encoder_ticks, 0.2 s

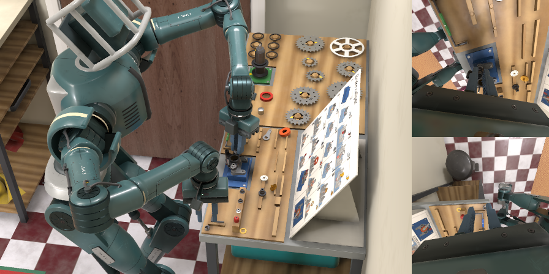R joints 128 65 -125 123 -77 82 -47, 370 -280 112, 0 0 -100, -99 -16 0, 26. L joints 104 22 -106 103 -75 73 137, 404 27 70, -5 -9 -99, 86 -50 0, 12. Torso joints 361. Base. Camera 630 -1411 1428, -16 73 -67, 98 17 -5
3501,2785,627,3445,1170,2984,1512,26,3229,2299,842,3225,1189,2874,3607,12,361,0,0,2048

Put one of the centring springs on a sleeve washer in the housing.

3501,2784,627,3445,1171,2984,1512,26,3247,2272,826,3229,1166,2890,3641,7,361,0,0,2048
